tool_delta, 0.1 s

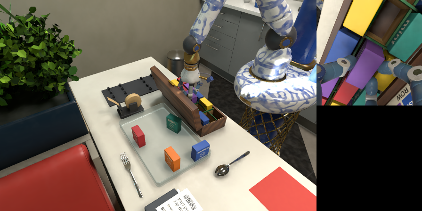R 127 578 739, 3 100 2, -89 4 -45, 29, tips 0 -29 147, 15 13 144, -14 13 144. Base. Camera 674, -3 66 75, 100 4 0

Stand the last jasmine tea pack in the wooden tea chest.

R500501499500500500501t500499500i501501500m499501500 B500500500
